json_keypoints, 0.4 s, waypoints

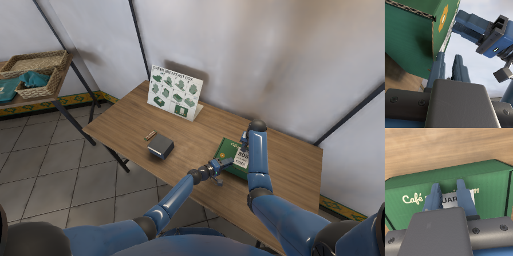R 573 -314 99, 12 -7 -99, -47 -88 0, 26. L 479 -206 106, 44 -89 -16, 17 -9 98, 16. Base. Camera 104 1 880, 62 0 -79, 0 -100 0
{"right": {"points": [558.4, -305.7, 218.3, 584.2, -293.1, 99.5, 562.5, -334.2, 99.5]}, "left": {"points": [426.2, -99.6, 124.7, 481.7, -207.5, 123.2, 475.6, -204.2, 88.2]}, "base": [0.0, 0.0, 0.000]}

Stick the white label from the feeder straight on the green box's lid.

{"right": {"points": [547.3, -300.2, 213.6, 572.7, -287.5, 94.7, 551.1, -328.5, 94.8]}, "left": {"points": [429.8, -90.6, 112.0, 485.3, -198.5, 110.4, 479.1, -195.2, 75.1]}, "base": [-0.1, -0.1, 0.000]}
